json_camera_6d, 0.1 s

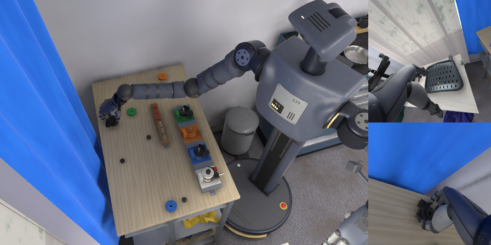R -363 -17 1415, 0 56 83, -100 -4 3, 32, tips 15 14 124, 15 78 125, 7 44 70, -9 40 62, -21 39 56. L 406 303 763, 0 57 82, 75 -54 38, 96, tips 15 12 123, 21 -106 124, 4 -106 125, -13 -107 122, -28 -104 102. Base. Camera 1199, 0 -57 -82
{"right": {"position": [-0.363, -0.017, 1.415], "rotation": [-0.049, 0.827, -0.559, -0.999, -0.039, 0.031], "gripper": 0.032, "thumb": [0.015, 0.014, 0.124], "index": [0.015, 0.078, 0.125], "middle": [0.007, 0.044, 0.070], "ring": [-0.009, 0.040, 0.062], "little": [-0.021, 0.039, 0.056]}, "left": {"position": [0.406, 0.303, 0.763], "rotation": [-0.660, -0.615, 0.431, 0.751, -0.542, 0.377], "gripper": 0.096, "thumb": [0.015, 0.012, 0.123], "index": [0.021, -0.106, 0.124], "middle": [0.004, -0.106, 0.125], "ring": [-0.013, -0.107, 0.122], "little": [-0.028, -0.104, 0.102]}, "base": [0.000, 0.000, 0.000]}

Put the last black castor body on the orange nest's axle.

{"right": {"position": [-0.338, -0.024, 1.397], "rotation": [0.037, 0.860, -0.508, -0.999, 0.028, -0.027], "gripper": 0.017, "thumb": [0.016, 0.030, 0.122], "index": [0.017, 0.064, 0.123], "middle": [0.007, 0.044, 0.067], "ring": [-0.009, 0.040, 0.059], "little": [-0.021, 0.039, 0.054]}, "left": {"position": [0.406, 0.303, 0.763], "rotation": [-0.660, -0.615, 0.431, 0.751, -0.542, 0.378], "gripper": 0.096, "thumb": [0.015, 0.012, 0.123], "index": [0.021, -0.106, 0.124], "middle": [0.004, -0.106, 0.125], "ring": [-0.013, -0.107, 0.122], "little": [-0.028, -0.104, 0.102]}, "base": [0.000, 0.000, 0.000]}
